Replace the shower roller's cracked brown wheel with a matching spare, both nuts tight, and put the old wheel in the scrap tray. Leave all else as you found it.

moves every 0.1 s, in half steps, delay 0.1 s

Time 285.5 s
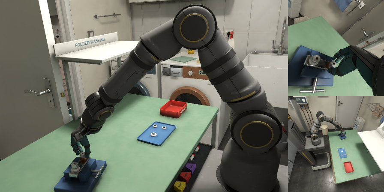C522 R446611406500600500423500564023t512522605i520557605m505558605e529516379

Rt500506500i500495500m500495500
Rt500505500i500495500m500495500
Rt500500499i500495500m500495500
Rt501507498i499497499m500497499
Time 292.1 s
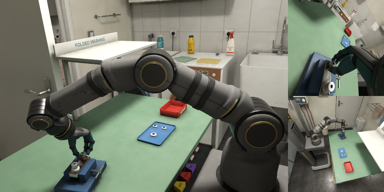C522 R446611406500600500562500579016t513524604i520553605m505552605e506538376

Rt500501500i500499500m500499500
Rt500505499i500497499m500498499
Rt501509497i499495498m500496497
R500500500500488500500t501510497i499494498m500495497
R499500502500472500500t501511497i499493498m499494498
R499498502500436500500
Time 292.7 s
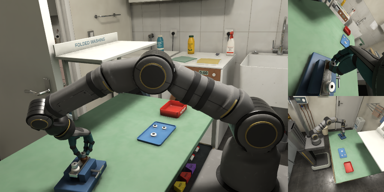C522 R446611406500600500562500579012t513526604i520551605m506550605e506538376

R499498502500400500500t501509498i499494499m500495499e556424499
R499498502500372500500t500507498i499496498m500496498
R500498500500356500500t501508498
R500500500500350500500t501510497i499496498
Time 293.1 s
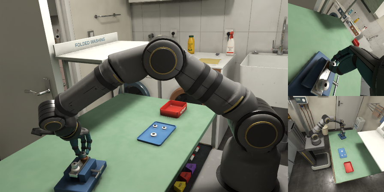C522 R446611406500600500514500599012t513525604i520550605m505549605e516525376

R501500498498348499500t501511497m500496498
R503500499498346499500t501512496i499495499
R503500497498346499500t501512497
R503502499498358499500t501511497m500495498
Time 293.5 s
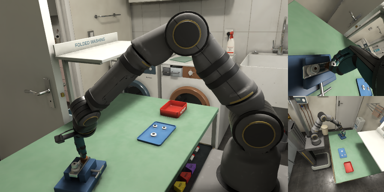C522 R446611406501600500437501578012t513526604i520551605m505550605e528516380

R503502499497372501500t500509497i499493498
R500504500499384502500
R501502498497384503500e566576686
R499498497497378503500
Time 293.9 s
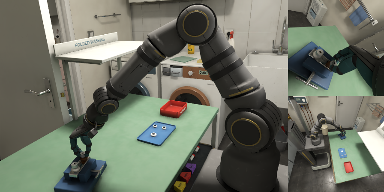C522 R446612406502600501402502519011t513528603i520552606m505552605e536519400

R500494500495368502500
R499492502492358504500
R500492504492352504500
R500494504493348502500t503510498i499495499
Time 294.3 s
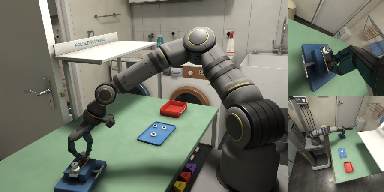C522 R446612405502600503409503460011t511526604i520550605m505551605e541537421

R501496503494352500500
R502496501494362498500i499495498
R504498500494388498500t499505499i499497499m500497499
R505498498494420498500t498499500i500499500m500501500
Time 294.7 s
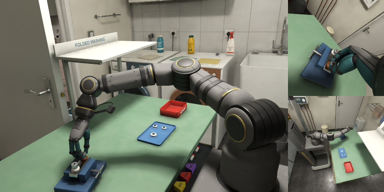C522 R446611406499600502464502407012t515526604i520551606m505550605e530557425

R505496498494458498500t498498500i500500499m500501500
R503496499497490497500t499498500i500501500m500502500
R502498501499528497500t499498500i500502500m500502500e525498518
R502498501501566498500t499497499i500504500m500503499
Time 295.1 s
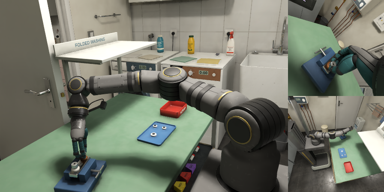C522 R446611406500600500496500400016t513524605i520552606m505552606e522561420

R502498501500602500500t499494500i500507500m500507500
R502498501500628500500t500496500m500506500
R503500499499644502500t500499500i500503500e608404520
R503500499499652502500
